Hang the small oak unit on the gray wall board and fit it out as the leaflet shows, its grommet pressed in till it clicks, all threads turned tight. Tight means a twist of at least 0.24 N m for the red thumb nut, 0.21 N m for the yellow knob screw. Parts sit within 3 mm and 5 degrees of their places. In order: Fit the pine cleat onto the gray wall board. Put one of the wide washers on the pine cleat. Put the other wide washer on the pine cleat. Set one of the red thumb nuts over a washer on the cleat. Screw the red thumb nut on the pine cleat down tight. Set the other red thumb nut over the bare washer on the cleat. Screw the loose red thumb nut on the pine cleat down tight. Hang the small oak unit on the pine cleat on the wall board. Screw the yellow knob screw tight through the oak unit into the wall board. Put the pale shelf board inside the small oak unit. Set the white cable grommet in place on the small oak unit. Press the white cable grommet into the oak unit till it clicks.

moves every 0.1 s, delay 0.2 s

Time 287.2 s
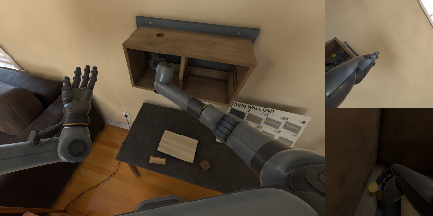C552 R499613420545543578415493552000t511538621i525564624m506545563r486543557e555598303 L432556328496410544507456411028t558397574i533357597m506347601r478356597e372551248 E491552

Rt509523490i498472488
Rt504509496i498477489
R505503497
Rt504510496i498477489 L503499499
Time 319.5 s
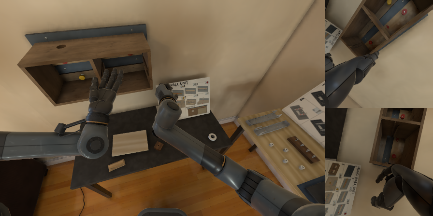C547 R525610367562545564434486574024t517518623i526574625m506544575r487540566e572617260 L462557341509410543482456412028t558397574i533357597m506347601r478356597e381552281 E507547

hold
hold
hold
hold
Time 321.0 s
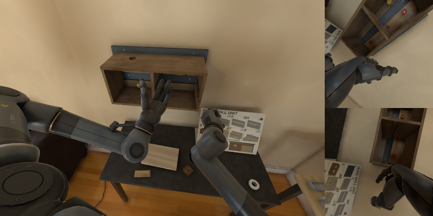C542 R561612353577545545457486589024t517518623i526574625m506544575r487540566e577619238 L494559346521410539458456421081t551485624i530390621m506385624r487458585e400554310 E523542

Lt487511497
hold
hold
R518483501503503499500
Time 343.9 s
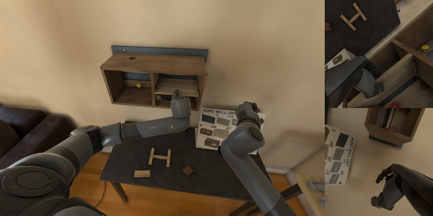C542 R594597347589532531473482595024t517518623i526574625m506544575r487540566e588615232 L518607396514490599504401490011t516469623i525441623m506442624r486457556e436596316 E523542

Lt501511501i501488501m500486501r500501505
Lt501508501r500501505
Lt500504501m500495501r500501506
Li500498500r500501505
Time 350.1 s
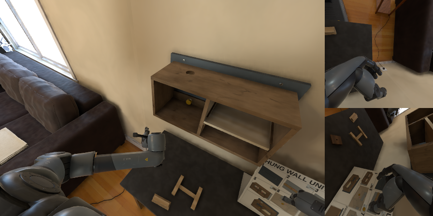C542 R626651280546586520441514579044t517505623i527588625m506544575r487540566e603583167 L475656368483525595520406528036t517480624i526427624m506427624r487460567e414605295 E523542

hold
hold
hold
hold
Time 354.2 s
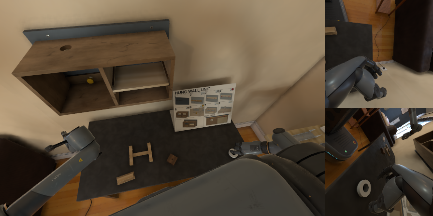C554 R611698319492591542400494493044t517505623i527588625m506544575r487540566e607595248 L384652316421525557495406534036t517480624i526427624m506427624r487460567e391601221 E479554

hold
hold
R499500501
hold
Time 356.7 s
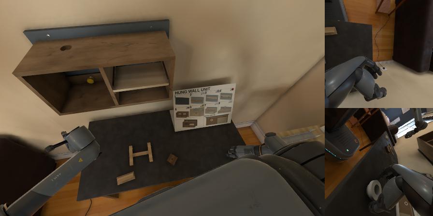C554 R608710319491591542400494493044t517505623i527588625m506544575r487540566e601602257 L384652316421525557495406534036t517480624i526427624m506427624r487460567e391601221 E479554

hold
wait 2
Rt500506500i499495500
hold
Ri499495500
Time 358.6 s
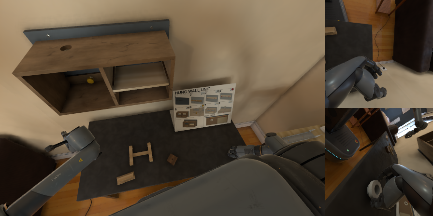C554 R609710318492591542400494493029t515514623i526576625m506544571r487540563e601602257 L384652316421525557495406534036t517480624i526427624m506427624r487460567e391601221 E479554

R500489500
R500488500m500500497r500501497
R500491500
Rm500500497r500501498
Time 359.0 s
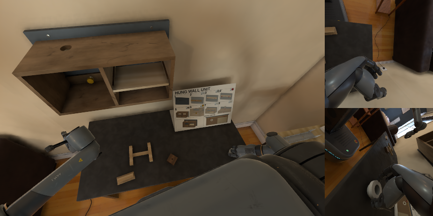C554 R609707318492591542400494493029t515514623i526576625m506544568r487540559e603599253 L384652316421524557495406534036t517480624i526427624m506427624r487460567e391601221 E479554

hold
hold
Rm500501499r500501499
R499495500
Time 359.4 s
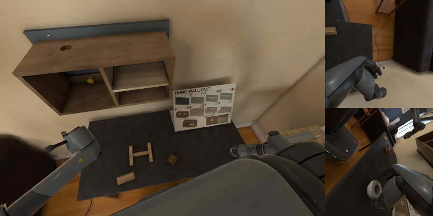C554 R609705318492591541400494493029t515514623i526576625m506544564r487541557e604599252 L384652316421525557495406534036t517480624i526427624m506427624r487460567e391601221 E479554

R498475501
R496454502500500501500
R484448503501497505500e519469477
R472452504502493509500e513476486
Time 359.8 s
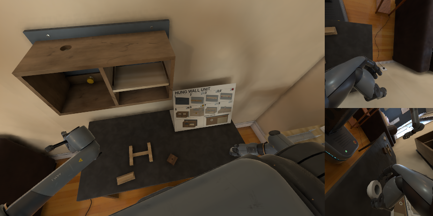C554 R608698319492591541400494493029t515514623i526576625m506545564r486542556e608592245 L384652316421525557495406534036t517480624i526427624m506427624r487460567e390601221 E479554

R466455507503492511500e509483491
R464456508503491512500t505521497r500501500
R463456508502491512500
R463456508502491512500
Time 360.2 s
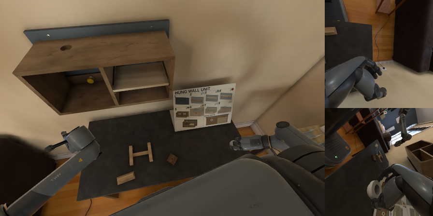C554 R596676321477587543403482483029t515514623i526576625m506545564r486542556e613583240 L384651316421525557495406534036t517480624i526427624m506427624r487460567e391601221 E479554

R463456508503491512500e503493501
R463457507503491512500e503493503
R463457507502491512500e502496504
R463457508502492511500e501500505
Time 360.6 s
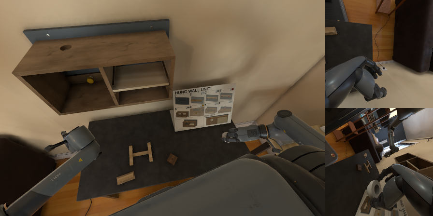C554 R579657324457580541411467470030t517514624i526576625m506545564r486543556e615579240 L384651316421524557495406534036t517480624i526427624m506427624r487460567e391601221 E479554

R463457508502491511500e501501507
R462456507501491510500e502500511
R462456506500491509500e502499513
R462456505500490509500e501500515
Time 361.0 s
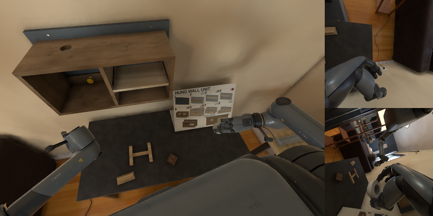C554 R562637327439571536422455457030t517514624i526576625m506545564r486543556e616579243 L384651316421525557495406534036t517480624i526427624m506427624r487460567e390601221 E479554

R462457505500490508500e501501518
R462457505500491507500e496512517
R462456504499491507500e494515519
R461456503498490506500e491518523
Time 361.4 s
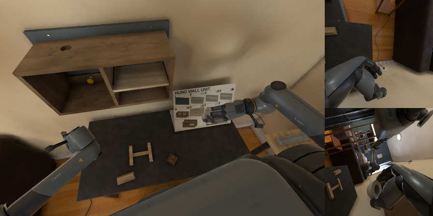C554 R545618328427564526434447447030t517514624i526576625m506545564r486543556e615580250 L384652316421525557495406534036t517480624i526427624m506427624r487460567e390601221 E479554

R461457503498490505500e491514529
R461456503498490504500e489514533
R461456502498489504500e486514537
R461456502498489504500e481516540
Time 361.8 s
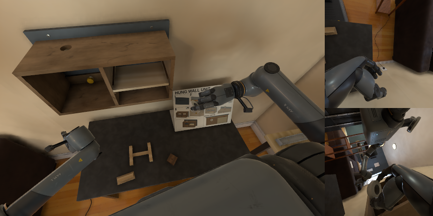C554 R527598329420558513447441439030t517514624i526576625m506545564r486543556e612586263 L384651316421525557495406534036t517480624i526427624m506427624r487460567e391601221 E479554

R461456502497490504500e478513542
R460456502497490504500e477508545
R460457502498490504500e470509546
R460458503498491503500e468504546
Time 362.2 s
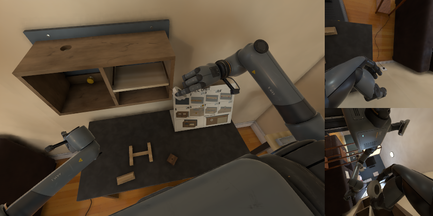C554 R510579329416555497461436434030t517514624i526576625m506545564r486543556e603591282 L384652316421525557495406534036t517480624i526427624m506427624r487460567e391601221 E479554

R459460504498493502500e470493545
R458463506499494501500e471487543
R457468508501496499500
R455473509502499497500
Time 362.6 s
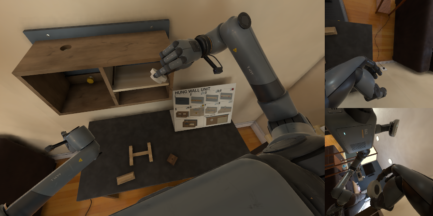C554 R492561330416552484472433431030t517514624i526576625m506545564r486543556e589589303 L384651316421525557495406534036t517480624i526427624m506427624r487460567e391601221 E479554

R453477511502502494500
R452481513503504492500
R450486515505506491500e468468529
R449491517506508489500e468466525
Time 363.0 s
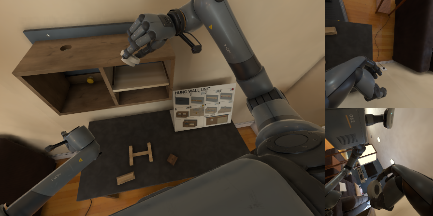C554 R472549334421559483468437429030t517514624i526576625m506545564r486543556e574579319 L384651316421525557495406534036t517480624i526427624m506427624r487460567e391601221 E479554

R447496520507510487500e466464522
R446499521508512485500
R445501522509513484500
R444502522510514484500t502521497
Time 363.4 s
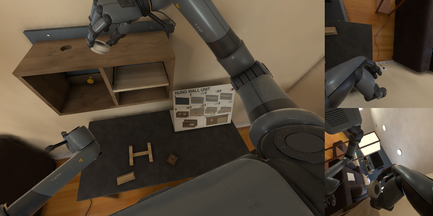C554 R449546342432574497450451429030t517514624i526576625m506545564r486543556e558563329 L384652316421524557495406534036t517480624i526427624m506427624r487460567e391601221 E479554

R443503522510514484500
R444503523510513484500
R448505525509512485500
R455508527508511488500
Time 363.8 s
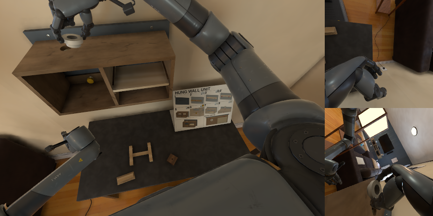C554 R425547352455587518427476436029t516514624i526576625m506545564r486543556e534546331 L384652316421525557495406534036t517480624i526427624m506427624r487460567e391601221 E479554

R470513532506508493500
R485516534503504497500
R496513524
hold
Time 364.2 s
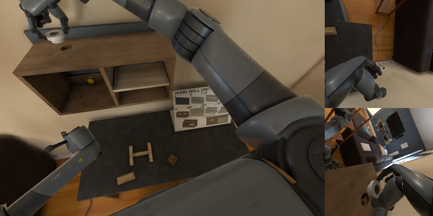C553 R409551365472591531417493444029t515515624i526576625m506545564r486543556e512536323 L384652316421525557495406534036t517480624i526427624m506427624r487460567e391601222 E479554

hold
R501501500501500500500t505520497
hold
hold
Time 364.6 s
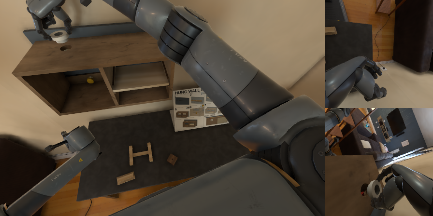C554 R408553369472591531417494445029t515515624i526576625m506545564r486543556e509536321 L384652316421525557495406534036t517480624i526427624m506427624r487460567e390601221 E479554

R500500501
hold
hold
R500507499
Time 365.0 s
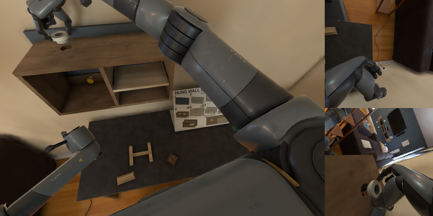C554 R408554369472591532417494445029t517514624i526576625m506545564r486543556e510536321 L384652316421525557495406534036t517480624i526427624m506427624r487460567e391601221 E479554

R499514498501500499500
R499514499
R499510499
R500506499
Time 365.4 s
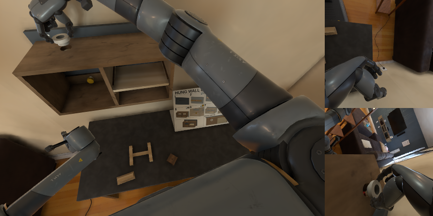C554 R408557369473591533417495445029t517514624i526576625m506545564r486543556e511539322 L384652316421525557495406534036t517480624i526427624m506427624r487460567e391601221 E479554

hold
hold
hold
Rt501520497
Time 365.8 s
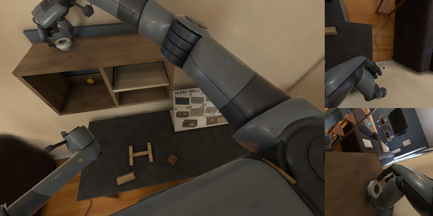C554 R408560368473591533417495445029t517514624i526576625m506545564r486543556e511540323 L384652316421525557495406534036t517480624i526427624m506427624r487460567e391601221 E479554

R500501500
R500503500
R500505500
R500505500
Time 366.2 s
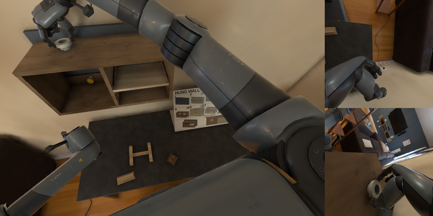C554 R408560368473591533417495445029t515515623i526576625m506545564r486543556e511540323 L384652316421525557495406534036t517480624i526427624m506427624r487460567e391601221 E479554

R501505500
R501505501
R500506501
R500508501
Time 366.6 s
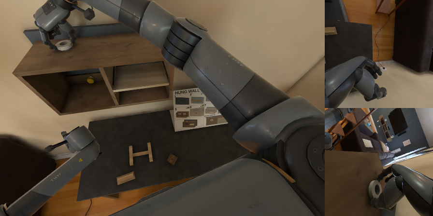C554 R408562368473591533417495445029t515515623i526576625m506545564r486543556e512541323 L384652316421525557495406534036t517480624i526427624m506427624r487460567e391601221 E479554

hold
R499501501500500500500
hold
R499501502
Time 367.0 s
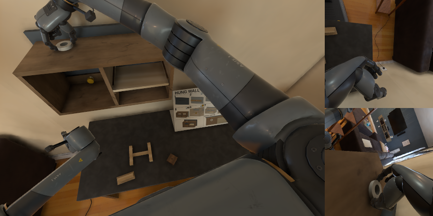C553 R408562368472590533417494445029t515514623i526576625m506545564r486543556e512542324 L384651316421524557495406534036t517480624i526427624m506427624r487460567e390601222 E479554

hold
hold
Rt503518497i499482496
Rt501508499i499492499
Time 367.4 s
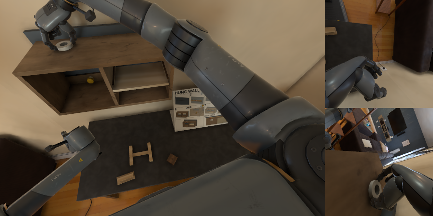C553 R408562368472590533417494445029t515514623i526576625m506545564r486543556e512542324 L384651316421524557495406534036t517480624i526427624m506427624r487460567e390601222 E479554

Rt500499500i500501500
hold
Rt500499500i500502500
Rt499498500i500502500
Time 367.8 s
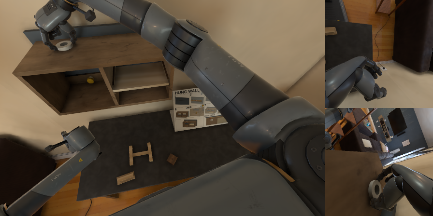C553 R408562369472590533417494445032t515513623i526578625m506545564r486543556e512542324 L384651316421524557495406534036t517480624i526427624m506427624r487460567e390601221 E479554

Rt499496500i500504500
Rt501495500i501506500m500499505r500498504
Rt501497500i500507500m500498507r500497506
Rt502499500m500499509r500497506
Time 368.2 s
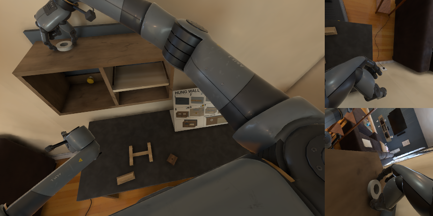C554 R408562369472590533417494445036t515509624i527581625m506544564r486543557e512542323 L384652316421524557495406534036t517480624i526427624m506427624r487460567e391601221 E479554

Ri500504500r500499506
R500497499i500503500m500501504r500500505
R500492499500500499500
R500489500i500499500
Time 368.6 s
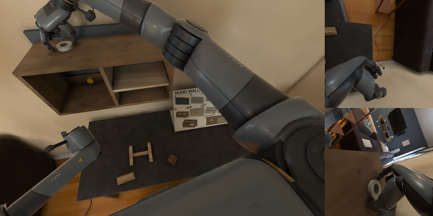C554 R408562368472590533417494445040t517508623i527586625m506543573r487540565e512542323 L384652316421525557495406534036t517480624i526427624m506427624r487460567e391601221 E479554

R500488500i500497500m500500501
R500491500
hold
R501500500500500499500
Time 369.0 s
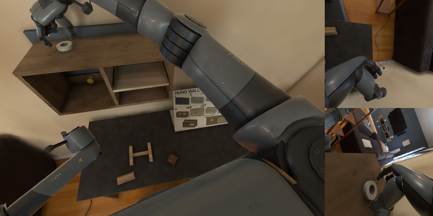C554 R408557368473590533417495445039t517508623i527585625m506544575r487540567e510539322 L384652316421525557495406534036t517480624i526427624m506427624r487460567e391601221 E479554

hold
R500500500t500499500i500498500
Rt500505500i499493500
Rt500510500i499488500
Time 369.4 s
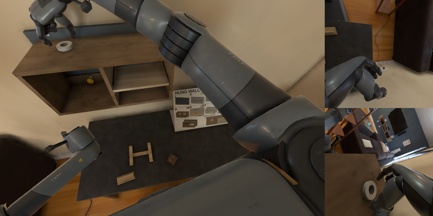C554 R408557368474591533417496445039t517508623i527584625m506544575r487540567e510538322 L384652316421525557495406534036t517480624i526427624m506427624r487460567e391601221 E479554

Rt500510500i499488500
Rt500509500i499489500
Rt500508500i500495500
Rt500504500i500499500
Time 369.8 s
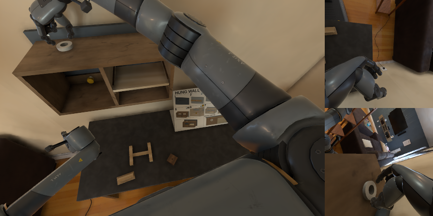C554 R408557368474591533417496445023t517518624i526571625m506544575r487540567e510538322 L384652316421525557495406534036t517480624i526427624m506427624r487460567e391601221 E479554

Rt500503499i499494499m500500499r500500499
Rt500501500i500498500m500500501r500500501
Rt500502500m500500501r500500501
Rt501509498i500493498m500500498r500500499
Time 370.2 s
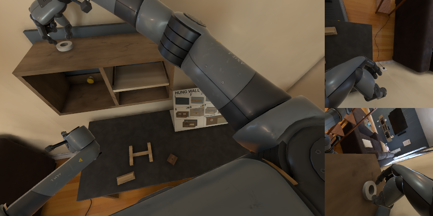C554 R408557368474591533417496445015t517523623i525565624m506544574r487540566e510538322 L384652316421525557495406534036t517480624i526427624m506427624r487460567e391601221 E479554

Rt500502500i500501500m500500499r500500499
Rt500504499i500497499
Rt499497501i500505501m500500501r500500501
Rm500500501
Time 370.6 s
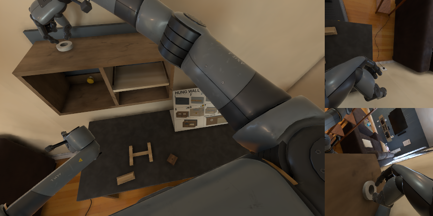C554 R408557368474591533417496445010t517527623i525564624m506544574r487540566e510538322 L384652316421525557495406534036t517480624i526427624m506427624r487460567e391601221 E479554

R500501500t500498501
R500503500
R500505500
R500505500
R501505500
